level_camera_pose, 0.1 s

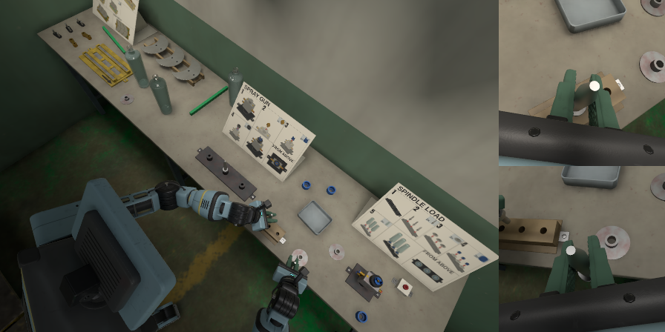R 245 1052 110, 32 66 68, 90 1 -43, 15. L 180 1079 282, 73 68 10, 14 0 -99, 15. Base. Camera 1190, 6 90 44, 100 -7 0
R561763278532566568590501457015 L545770321573568510514500401015 B500500500

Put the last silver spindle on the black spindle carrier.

R561763278532566568590501457000 L540765330572569509513499401000
